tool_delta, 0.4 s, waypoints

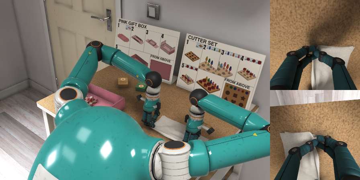R 242 871 967, -1 100 0, -66 -1 -75, 0, tips 0 -1 143, 12 12 145, -12 12 145. L 77 873 1108, -1 100 -1, 66 1 75, 0, tips 0 4 141, 12 -4 144, -12 3 144. Base. Camera 897, 0 53 85, 100 0 0

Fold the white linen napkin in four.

R500503501500500500500t500507495i500492498m500492497 L500498501500500500500t500495498i500504498m500504497 B500500500
